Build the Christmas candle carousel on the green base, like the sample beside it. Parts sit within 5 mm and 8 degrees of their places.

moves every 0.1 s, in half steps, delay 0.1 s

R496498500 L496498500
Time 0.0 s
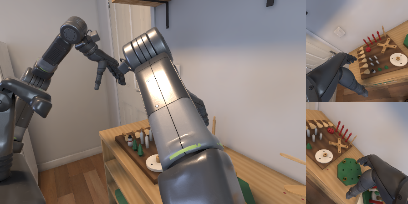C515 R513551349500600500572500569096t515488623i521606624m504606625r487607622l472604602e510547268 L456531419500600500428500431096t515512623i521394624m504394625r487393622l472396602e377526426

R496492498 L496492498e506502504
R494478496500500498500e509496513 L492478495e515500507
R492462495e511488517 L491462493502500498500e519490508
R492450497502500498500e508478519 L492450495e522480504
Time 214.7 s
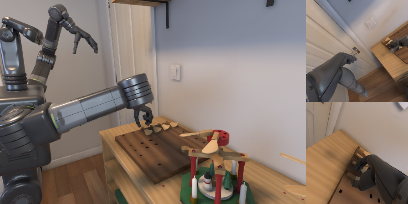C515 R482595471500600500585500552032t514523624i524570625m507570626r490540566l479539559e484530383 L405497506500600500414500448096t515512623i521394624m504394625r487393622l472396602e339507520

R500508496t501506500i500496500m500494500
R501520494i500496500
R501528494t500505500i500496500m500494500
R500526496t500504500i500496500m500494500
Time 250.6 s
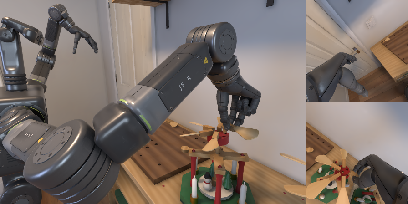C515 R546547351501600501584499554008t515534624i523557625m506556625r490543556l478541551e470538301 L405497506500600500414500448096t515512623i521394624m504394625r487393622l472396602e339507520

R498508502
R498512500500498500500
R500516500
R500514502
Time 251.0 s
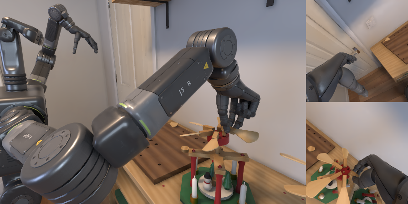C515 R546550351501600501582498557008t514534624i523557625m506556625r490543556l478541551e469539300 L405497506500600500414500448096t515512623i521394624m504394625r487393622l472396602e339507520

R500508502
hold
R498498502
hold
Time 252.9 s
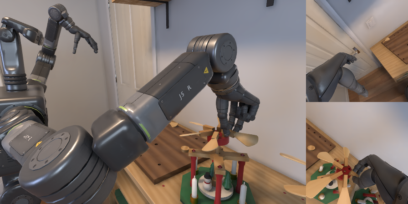C515 R546552352501600501582498557008t514534624i523557625m506556625r490543556l478541551e469540300 L405497506500600500414500448096t515512623i521394624m504394625r487393622l472396602e339507520

hold
hold
R498498500500504500500
R498500500500508500500
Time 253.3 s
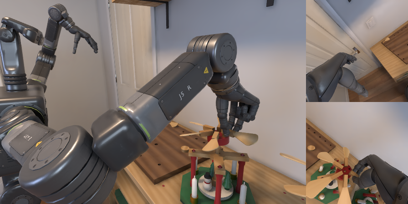C515 R546552352501600501583498556008t515534624i523557625m506556624r490543556l478541551e469540300 L405497506500600500414500448096t515512623i521394624m504394625r487393622l472396602e339507520

R496506498500516500500
R494512496500526500500
R492510495500534500500
R490502497500536500500
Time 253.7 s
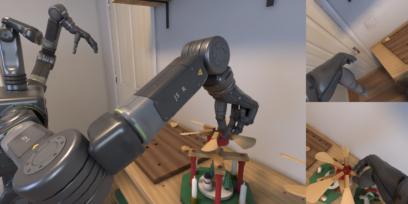C515 R545554351501600501591498541008t515534624i523557625m506556624r490543556l478541551e467541298 L405497506500600500414500448096t515512623i521394624m504394625r487393622l472396602e339507520

R488498497500538500500
R486498499500538500500
R486498499500538500500
R488498499498538500500e502492504
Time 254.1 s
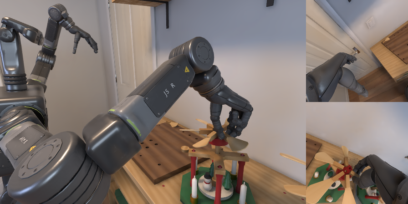C515 R543554350502600501598498518008t515534624i523557625m506556624r490543556l478541551e467541297 L405497506500600500414500448096t515512623i521394624m504394625r487393622l472396602e339507520

R488498501498540500500e503486506
R488498503500540500500e507490509
R488498503500538500500e509494511
R488500503500538500500m500495498
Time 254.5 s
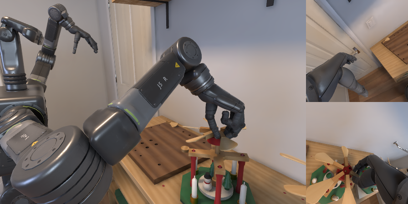C515 R541554350502600500599498487008t515534624i523557625m506556624r490543556l478541551e468539299 L405497506500600500414500448096t515512623i521394624m504394625r487393622l472396602e339507520

R488498505500538500500
R488498505500538500500
R490498505498534502500
R492498505498530502500
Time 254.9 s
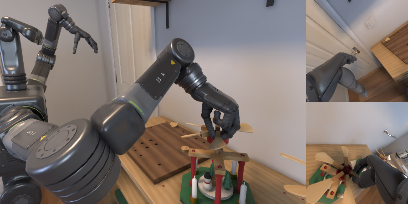C515 R538554351502600499592498461008t515534624i523557625m507556625r490543556l478541551e471537303 L405497506500600500414500448096t515512623i521394624m504394625r487393622l472396602e339507520

R494498503500522500500
R496498502500514500500
hold
hold
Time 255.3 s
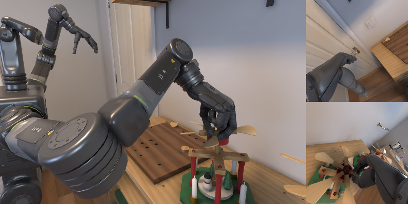C515 R538554351502600499587498451008t515534624i523557625m507556625r490543556l478541551e473536305 L405497506500600500414500448096t515512623i521394624m504394625r487393622l472396602e339507520

hold
hold
R498502502t501508498i499497499m499496499
R498504502t500503500i500499500m500499500
R498504500t500499500i500501500m500501500
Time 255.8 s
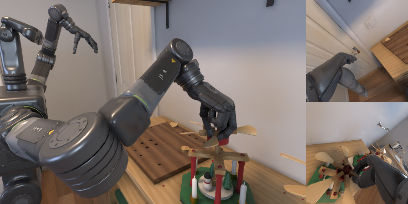C515 R538554351502600499587498451008t515534624i523557625m506557625r490543556l478541551e473537305 L405497506500600500414500448096t515512623i521394624m504394625r487393622l472396602e339507520

Rt500499500i500501500
Rt500498500i500502500m500502500
R500496502t500498500i500503500m500502500
R500486502t500494500i500506500m500507500r500499501l500499501
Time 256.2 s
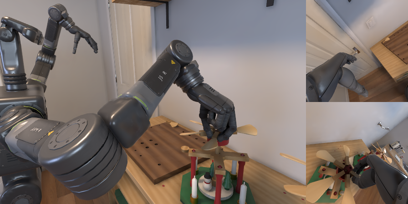C515 R537555351502600499587498451012t515532624i523559625m507559625r490543556l478541551e473537304 L405497506500600500414500448096t515512623i521394624m504394625r487393622l472396602e339507520

R500474502t500492500i500510500m500510500r500500503l501497503
R498462506t500494500m500509500r500499504l500499504
R497454516500498500500r500499503l500499503
R492456544500492500500r500497504l500501504e514470529
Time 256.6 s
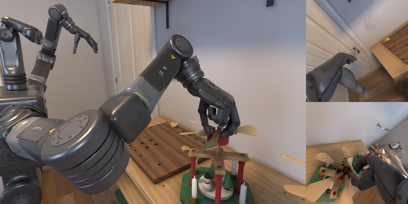C515 R537549352502600499587498451029t515525624i523569625m507568625r490542560l478540554e474534307 L405497506500600500414500448096t515512623i521394624m504394625r487393622l472396602e339507520

R488468571500488500500r500498504
R486484597500486500500r500498503l500500503
R485500609500482500500r500500502
R484516615500480500500r500500502
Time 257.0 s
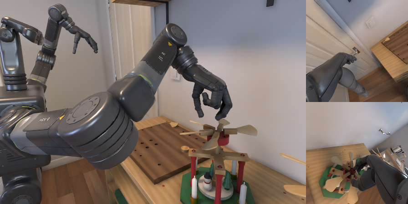C515 R535544368502600499591498459031t514524624i523570625m507569625r490539564l478540558e479529317 L405497506500600500414500448096t515512623i521394624m504394625r487393622l472396602e339507520

R483524611500478500500l501500501
R485530607502476500500e522494554
R485534607502474500500l501500501e520496554
R485540607500472500500e519500558
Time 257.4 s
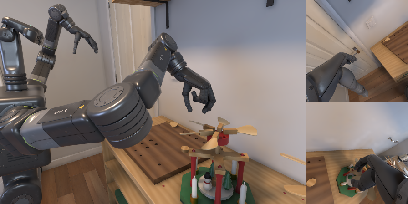C515 R533549391502600499597498474031t514524624i523570625m507569625r490540565l479540559e484528328 L405497506500600500414500448096t515512623i521394624m504394625r487393622l472396602e339507520

R485542605500472502500
R485544601500472502500
R485542601502472500500
R485546601502472500500
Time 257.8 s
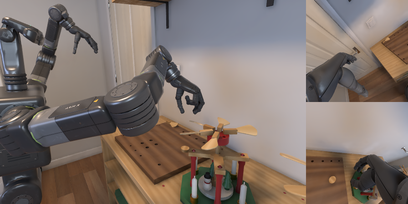C515 R530559413501600499600499494031t514524624i523570625m507569625r490540566l479539559e488531341 L405497506500600500414500448096t515512623i521394624m504394625r487393622l472396602e339507520

R484546601502472500500
R484546601502472500500e507512563
R486546599502472500500
R486548599500472500500
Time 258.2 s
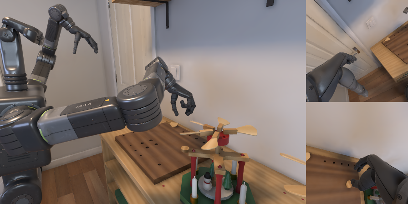C515 R527567432500600499599500512031t514524624i523570625m507569625r490540566l479539559e490533352 L405497506500600500414500448096t515512623i521394624m504394625r487393622l472396602e339507520

R484548599500472500500
R484546599502474500500
R484544599502476500500
R484544601502476498500e483518579
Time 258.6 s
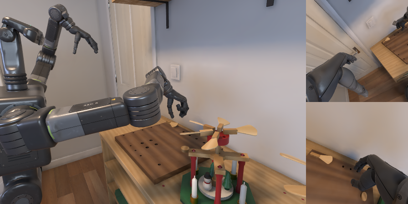C515 R525578453500600499595501531031t514524624i523570625m507569625r490540566l479539559e490538367 L405497507500600500414500448096t515512623i521394624m504394625r487393622l472396602e339507520

R482542601502478498500
R482542601502480500500
R482540601500484500500
R484534591500488498500
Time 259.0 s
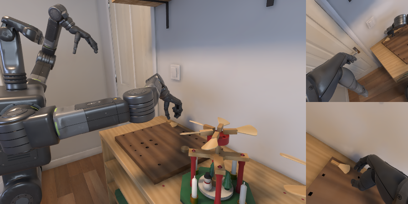C515 R521587475499600499589501546031t514524624i523570625m507569625r490540566l479539559e485543385 L405497507500600500414500448096t515512623i521394624m504394625r487393622l472396602e339507520

R486528575502492498500
R490518545
R494510524502498500500
R499502506
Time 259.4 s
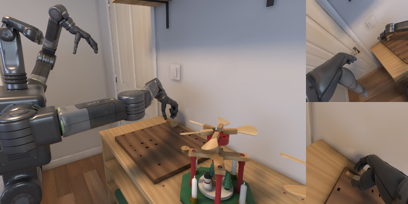C515 R518594491500600499585501552031t514524624i523570625m507569625r490540566l479539559e477547401 L405498507500600500414500448096t515512623i521394624m504394625r487393622l472396602e339507520

hold
hold
hold
hold
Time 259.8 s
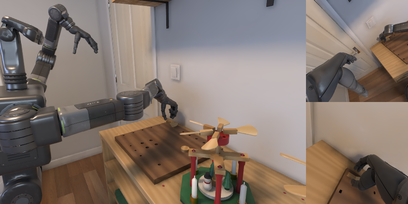C515 R518595492499600500585501552031t514524624i523570625m507569625r490540566l479539559e476548403 L405497507500600500414500448096t515512623i521394624m504394625r487393622l472396602e339507520

hold
hold
R501496494
hold
hold
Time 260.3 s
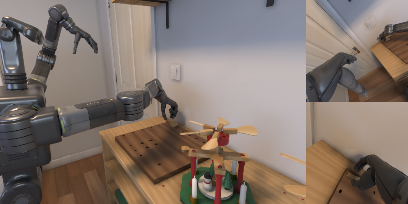C515 R518594492500600500585500552031t514524624i523570625m507569625r490540566l479539559e476548402 L405497507500600500414500448096t515512623i521394624m504394625r487393622l472396602e339507520

hold
R498510496t501505500i500495500m500495500
R496522496500500498500
R498530496t500505500i500495500m500495500
R498526498t500504500i500495500m500495500
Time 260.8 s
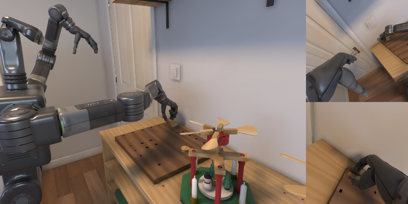C515 R518597492500600500585500552024t515527624i524566625m507566625r490540566l479539559e476549402 L405497507500600500414500448096t515512623i521394624m504394625r487393622l472396602e339507520

R498518498t500504500i500495500m500495500
Rt500504500i500495500m500495500
Rt500504500i500495500m500495500
R500496496t500504500i500495500m500495500
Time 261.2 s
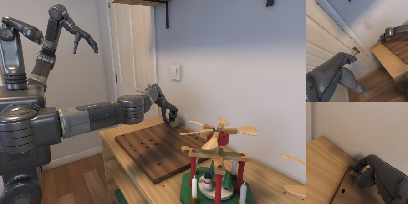C515 R518601492500600500585500552012t515533624i524560625m507559625r490540566l479539559e476551402 L405497507500600500414500448096t515512623i521394624m504394625r487393622l472396602e339507520

Rt500502500i500499500m500497500
Rt500504499i500498499m500498499
Rt500509497i499496498m499497498r500501498l500500498
Rt501512496i499494498m499496497r500500497
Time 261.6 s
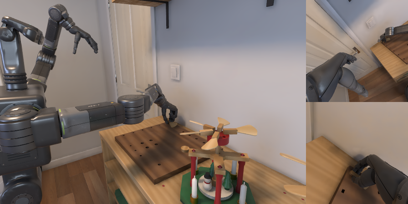C515 R518601492500600500585500552010t515533625i524558626m507557626r490540566l479539559e476551402 L405497507500600500414500448096t515512623i521394624m504394625r487393622l472396602e339507520

R498496498m499495497l501500497
R498486498i499493498m500494497r500500497
R498474498r500500497l501500498
R500454496t501511497r500500497l500500498e500472498
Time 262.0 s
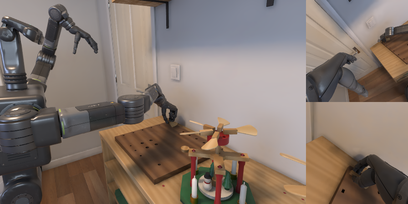C515 R518600492500600500585500552008t515535624i524558625m506558625r490540562l479540556e476551402 L405497507500600500414500448096t515512623i521394624m504394625r487393622l472396602e339507520

R501436490e504462496
R505424470r500500497l500500498e516460473
R509420447e529458446
R517426421r500501498l500501498
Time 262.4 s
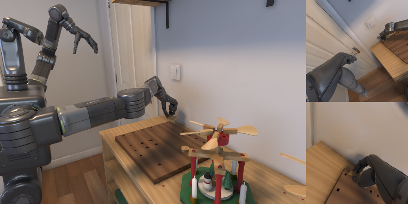C515 R518589490501600500585500552008t515535624i524557625m507557625r491540559l479540554e478544399 L405498507500600500414500448096t515512623i521394624m504394625r487393622l472396602e339507520

R520432405
R521440397
R519446397r499501499l500501499
R521450395
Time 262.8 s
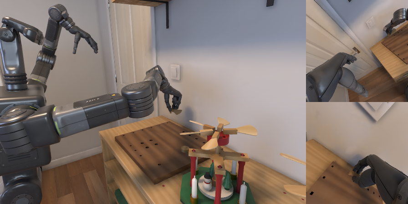C515 R522575472501600500585499552008t515535624i524557625m507557625r491540558l479541552e486537381 L405497506500600500414500448096t515512623i521394624m504394625r487393622l472396602e339507520

R521454393e516478405
R521456391500502502500m499494498r500502499
R521456391
R523458392
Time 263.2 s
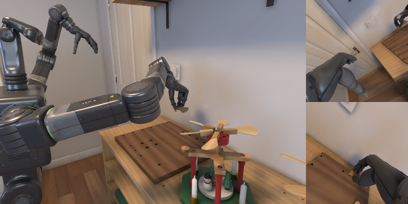C515 R526565450501600500586499552008t515535624i524557625m506557625r490541557l478541552e490534361 L405497507500600500414500448096t515512623i521394624m504394625r487393622l472396602e339507520

R523460392
R523462390498502500500
R521462389e487496417
R521466389e481498418
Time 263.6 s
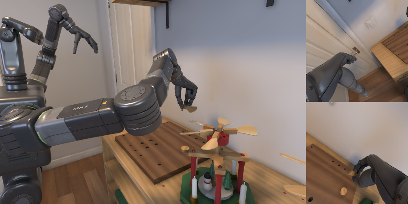C515 R531557428500600500586500551008t515535624i524557625m506557625r490543556l478541551e489533343 L405497507500600500414500448096t515512623i521394624m504394625r487393622l472396602e339507520

R521466389e478498422
R521468389e476502426
R521468391500502500500
R521472389
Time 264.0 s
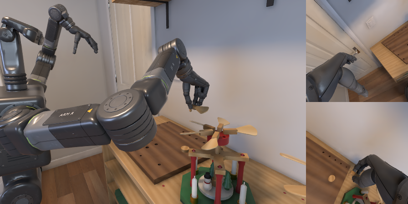C515 R536550402500600500586500551008t515535624i524557625m506557625r490543556l478541551e483533323 L405497506500600500414500448096t515512623i521394624m504394625r487393622l472396602e339507520

R523474388
R523478390
R523480388
R521484387
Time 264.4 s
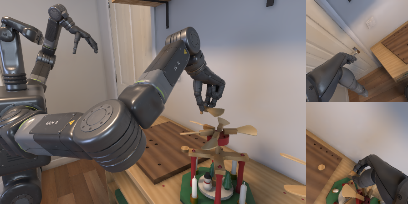C515 R541545379500600500587500550008t515535624i524557625m506557625r490543556l478541551e477536312 L405497506500600500414500448096t515512623i521394624m504394625r487393622l472396602e339507520

R521488389
R519496397e473508462
R515506411e475506466
R511512441498502500500
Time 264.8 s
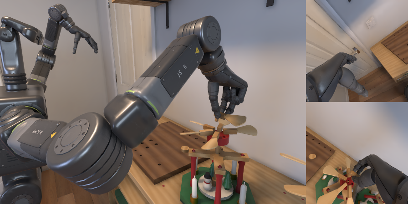C515 R544544359500600500587500550008t515535624i524557625m506557625r490543556l478541551e473537305 L405497506500600500414500448096t515512623i521394624m504394625r487393622l472396602e339507520

R507514468
R503510490
hold
hold
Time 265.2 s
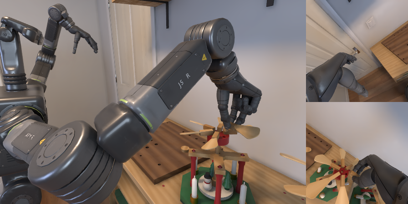C515 R546547350500600499587500549008t515535624i524557625m506557625r490543556l478541551e471539302 L405497506500600500414500448096t515512623i521394624m504394625r487393622l472396602e339507520

hold
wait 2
R498498504
R498498506
hold
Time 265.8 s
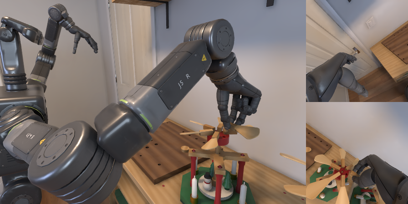C515 R546547351500600499587500549008t515535624i524557625m506557625r490543556l478541551e471539302 L405497506500600500414500448096t515512623i521394624m504394625r487393622l472396602e339507520

hold
hold
R500504502500498502500
R502510504500496504500
R502514504498496504500
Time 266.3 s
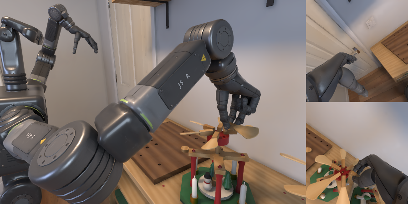C515 R546547351499600499587501550008t515535624i524557625m506557625r490543556l478541551e471539302 L405497506500600500414500448096t515512623i521394624m504394625r487393622l472396602e339507520

R500518504498496502500
R500518502
R498516502
R498508502
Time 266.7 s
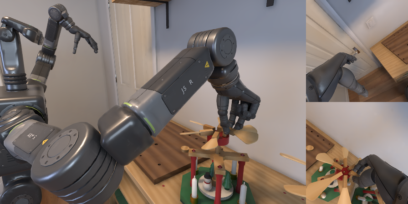C515 R546551352498600498585503552008t515535624i524557625m506557625r490543556l478541551e471540302 L405497506500600500414500448096t515512623i521394624m504394625r487393622l472396602e339507520

hold
R500498500
hold
R500500500t501509497i499495498m500496498
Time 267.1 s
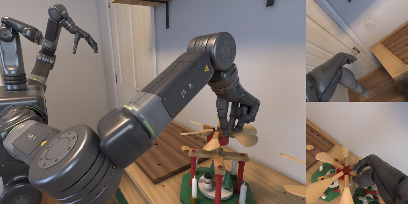C515 R546552352498600498585503552008t515535624i524557625m506557625r490543556l478541551e471540301 L405497506500600500414500448096t515512623i521394624m504394625r487393622l472396602e339507520

R500508500t500503499i500498499m500499499
R500516500t500499500i500501500m500501500
R500514500t500499500i500502500m500501500
Rt500498500i500502500m500502500
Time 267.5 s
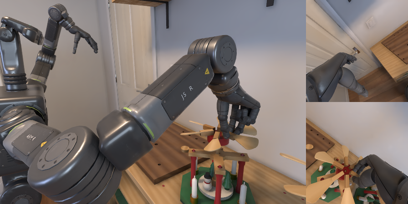C515 R547554352498600498585503552010t515534624i524558625m506558625r490543556l478541551e470541301 L405497506500600500414500448096t515512623i521394624m504394625r487393622l472396602e339507520

R498498502t500498500i500503500m500502500
R498496502t500497500i500504500m500503500
R498488502t500499500
R500478502
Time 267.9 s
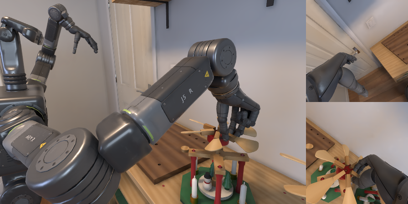C515 R547555351498600498585503552016t515531625i524561625m506561626r490543556l478541551e470541301 L405497506500600500414500448096t515512623i521394624m504394625r487393622l472396602e339507520

R498460500m500501500r500499502l500499502
R492446495r500499504l501497503
R473434486r500497505l500498505
R452430472r500499506
